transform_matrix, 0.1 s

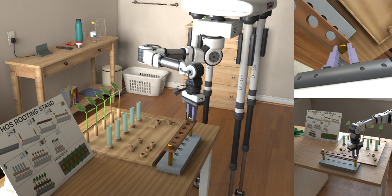R 638 85 123, 1 0 -100, -44 -90 0, 24. Base. Camera 2021 689 775, -80 -49 -35, -53 85 2
matrix: 0.898 -0.441 0.006 0.638 -0.441 -0.898 -0.002 0.085 0.006 -0.001 -1.000 0.123; gripper: 0.024
base: 0.000 0.000 0.000

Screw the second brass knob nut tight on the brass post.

matrix: 0.543 -0.840 0.006 0.637 -0.840 -0.543 0.005 0.085 -0.001 -0.008 -1.000 0.123; gripper: 0.000
